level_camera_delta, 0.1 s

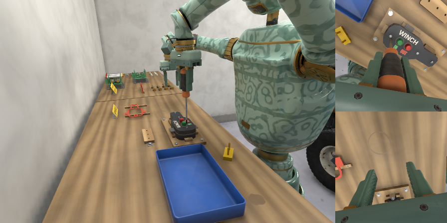R 11 226 1006, 0 100 0, 98 0 21, 50. L 55 160 657, 0 100 0, -53 0 85, 29. Base. Camera 375, -2 35 93, 100 5 0

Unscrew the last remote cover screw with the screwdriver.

R500501500500500500470 L501493495500499500471 B500500500
